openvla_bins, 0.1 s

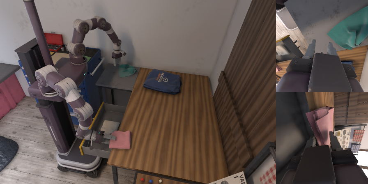R -177 343 1241, 95 27 15, 30 -72 -62, 49. L -208 -278 1734, -7 80 60, 66 -42 63, 43. Base. Camera 1865, 3 -77 -64

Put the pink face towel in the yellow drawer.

129 127 127 128 128 128 133 128 128 128 128 128 128 116 128 128 128
